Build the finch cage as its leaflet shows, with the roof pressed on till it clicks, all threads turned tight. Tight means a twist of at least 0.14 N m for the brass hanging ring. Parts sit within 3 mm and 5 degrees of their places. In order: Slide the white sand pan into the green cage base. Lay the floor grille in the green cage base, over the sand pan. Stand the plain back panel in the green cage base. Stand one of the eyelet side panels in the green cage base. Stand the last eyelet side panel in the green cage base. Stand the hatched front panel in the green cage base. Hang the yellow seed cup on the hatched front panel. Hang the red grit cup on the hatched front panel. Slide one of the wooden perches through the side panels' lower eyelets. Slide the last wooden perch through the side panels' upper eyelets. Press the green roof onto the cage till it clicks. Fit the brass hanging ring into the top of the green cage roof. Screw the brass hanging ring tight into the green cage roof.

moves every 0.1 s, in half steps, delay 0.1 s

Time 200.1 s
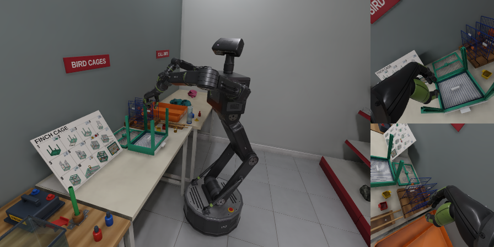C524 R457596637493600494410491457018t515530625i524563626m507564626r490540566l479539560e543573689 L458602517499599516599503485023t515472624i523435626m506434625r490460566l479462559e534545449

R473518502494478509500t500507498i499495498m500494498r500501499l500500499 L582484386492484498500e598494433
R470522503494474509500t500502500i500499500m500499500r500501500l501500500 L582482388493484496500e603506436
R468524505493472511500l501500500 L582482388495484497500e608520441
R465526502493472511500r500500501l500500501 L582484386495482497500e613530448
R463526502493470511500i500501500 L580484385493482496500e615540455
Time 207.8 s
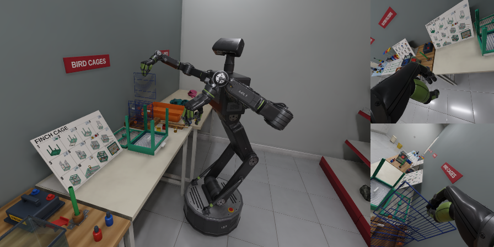C524 R424569620469591471455459421000t515541624i523551625m506551625r490543558l479542552e512566676 L514590439500600500597500524023t515472624i523435626m506434625r490460566l479462559e603576428

R507476417500538502500
R507478415500538502500
R507480415500538502500e473470475
R507482415500538502500e467464468
R507484415500538502500
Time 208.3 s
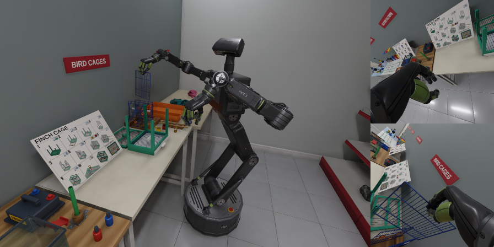C524 R425564598460590483431459441000t515541624i523551625m506551625r490543558l479542552e507560671 L514590439500600500597500524023t515472624i523435626m506434625r490460566l479462559e603576428

R506486415500538502500
R506488415500540502500
R506488415500540502500t499506498i500498500
R506490415500538502500e447456403
R505492417500538500500e453454394
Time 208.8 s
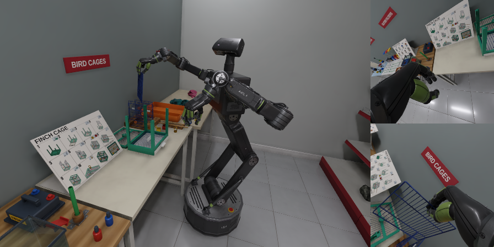C524 R426562575456590499415458468000t515541624i524552626m506551625r490543558l479542552e492550651 L514591439500600500597500524023t515472624i523435626m506434625r490460566l479462559e603576428

R505494417500538500500e458458383
R505498419500538502500e467466379
R506502421500538502500e480466376
R507500428500534500500e489470380
R505500433500532500500e496482386
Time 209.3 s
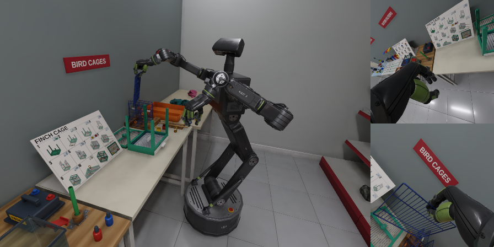C524 R427562554459590514409458499000t515541624i524551626m506552625r490543558l479542552e484540620 L514591438500600500597500524023t515472624i523435626m506434625r490460566l479462559e603576428

R504506448501526502500e499494401
R504510458502522500500e503502418
R501506469500516500500
R503504480500512500500
R502502490500508502500
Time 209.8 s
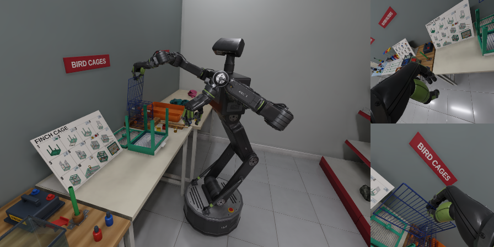C524 R427564541463590523411458518000t515541624i524551626m506552625r490543558l479542552e485540600 L514591438500600500597500524023t515472624i523435626m506434625r490460566l479462559e603576428

R503500495500504502500
hold
R503498503500500500500
hold
hold
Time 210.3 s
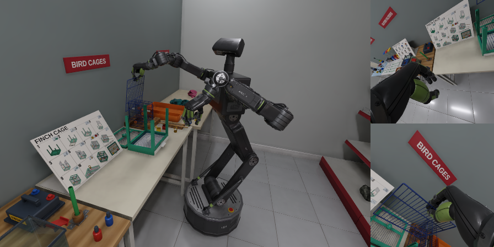C524 R427565539463590524412458521000t515541624i524551626m506552625r490543558l479542552e485540598 L514590439500600500597500524023t515472624i523435626m506434625r490460566l479462559e603576428

R501496502
hold
hold
hold
hold
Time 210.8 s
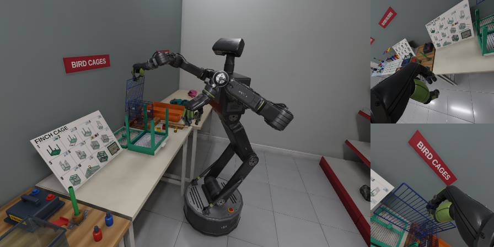C524 R427565539463590524412458521000t515541624i524551626m506552625r490543558l479542552e485540598 L514591438500600500597500524023t515472624i523435626m506434625r490460566l479462559e603576428

hold
R503498507
hold
Rt500505499i499497499
hold
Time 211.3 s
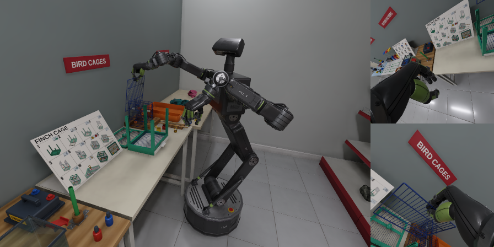C524 R427565540463590524412458521000t514541624i524551626m506552625r490543558l479542552e485540599 L514591439500600500597500524023t515472624i523435626m506434625r490460566l479462559e603576428

hold
R503498503
R503500503
R503502503502502500500
R505502503
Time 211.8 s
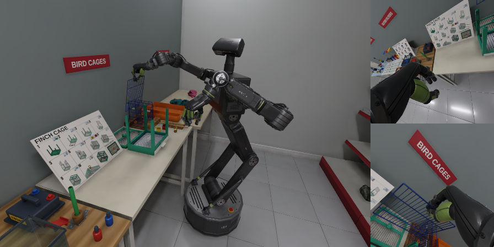C524 R427565540463590524412458521000t514541624i524551625m506552625r490543558l479542552e485540598 L514591438500600500597500524023t515472624i523435626m506434625r490460566l479462559e603576428

R508504500502504499500
R508506500502504499500
R506508499502504499500
R506508499
R508506502502502500500
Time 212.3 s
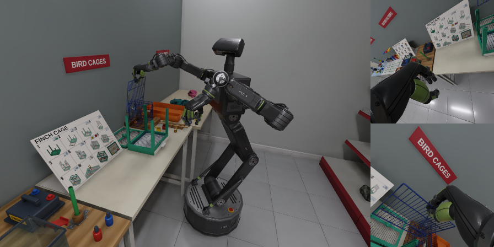C524 R429568539465589527412458523000t514541624i524551625m506552625r490543558l479542552e485541596 L514591438500600500597500524023t515472624i523435626m506434625r490460566l479462559e603576428

R508502502502502500500
R506500501502502499500
R504500501
hold
hold
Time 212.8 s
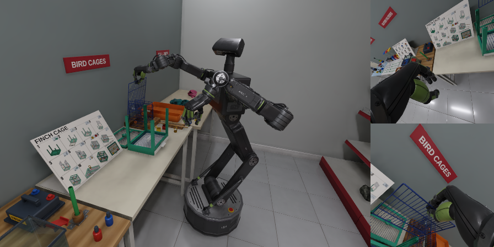C524 R430569539466589530412459523000t514541624i524551625m506552625r490543558l479542552e485542595 L514591438500600500597500524023t515472624i523435626m506434625r490460566l479462559e603576428

hold
hold
hold
hold
hold
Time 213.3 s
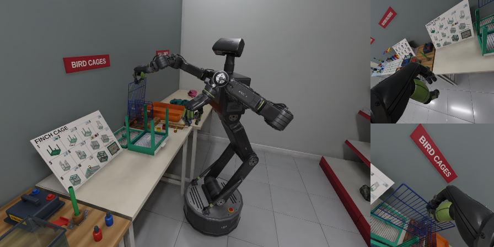C524 R430569539466589529412459523000t514541624i524551625m506552625r490543558l479542552e485542595 L514591439500600500597500524023t515472624i523435626m506434625r490460566l479462559e603576428

Rt501506498m500498499
hold
hold
hold
hold
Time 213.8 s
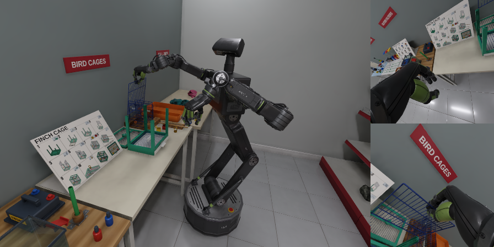C524 R430569539466589529412459523000t515541624i524551625m506552625r490543558l479542552e485542595 L514591438500600500597500524023t515472624i523435626m506434625r490460566l479462559e603576428

hold
hold
hold
hold
hold
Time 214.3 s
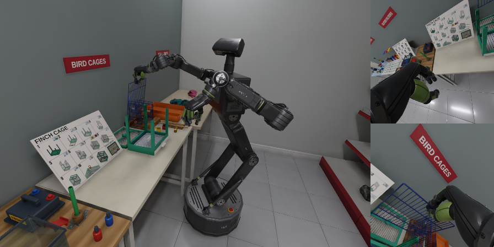C524 R430569539466589529412459523000t515541624i524551626m506552625r490543558l479542552e485542595 L514591438500600500597500524023t515472624i523435626m506434625r490460566l479462559e603576428

hold
hold
R501498504500502502500
hold
R501500502500502500500
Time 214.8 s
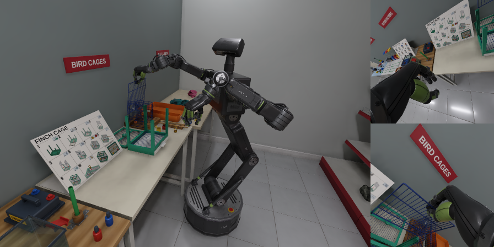C524 R429569539465589530412458524000t515541624i524551625m506552625r490543558l479542552e485542595 L514591438500600500597500524023t515472624i523435626m506434625r490460566l479462559e603576428

hold
R503498503500502500500
R503498505500504500500
hold
R501500502
